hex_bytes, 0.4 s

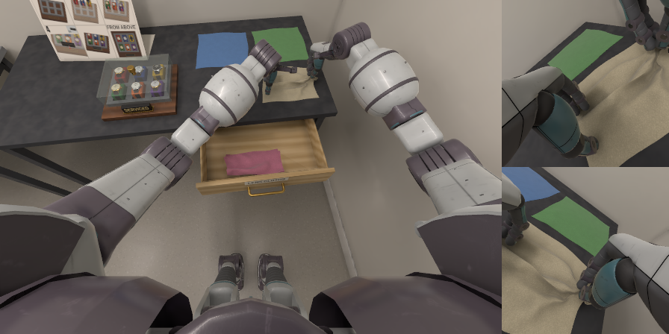R 265 628 724, -1 100 3, -17 -3 98, 0, tips 20 52 153, 30 66 155, 6 65 154. L 77 660 693, 1 100 3, -9 3 -100, 53, tips 21 -22 153, 30 -94 154, 6 -95 154. Base. Head 0 66. Camera 1522, 0 91 41, 100 0 0

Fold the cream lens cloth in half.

8168098108207E8800F318007CB8037FC8398058008307FF8008008008008008008B4800800800800800800800800800800800800800800
